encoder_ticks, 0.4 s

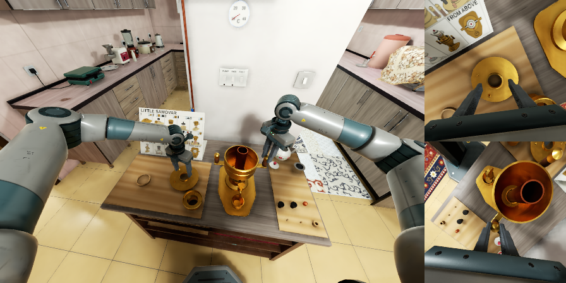R joints 71 49 -68 112 -99 101 127, 562 -275 1016, 0 0 -100, 92 38 0, 24. L joints 88 27 -115 96 -95 64 -140, 603 134 872, 0 0 -100, -51 -86 0, 74. Torso joints 790. Camera 139 -5 1521, 73 -3 -68, -4 -100 0
2856,2608,1269,3321,921,3193,3492,24,3053,2357,740,3140,970,2781,453,74,790

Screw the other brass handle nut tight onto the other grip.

2845,2605,1283,3321,915,3200,3903,39,3054,2358,740,3140,971,2781,453,74,790
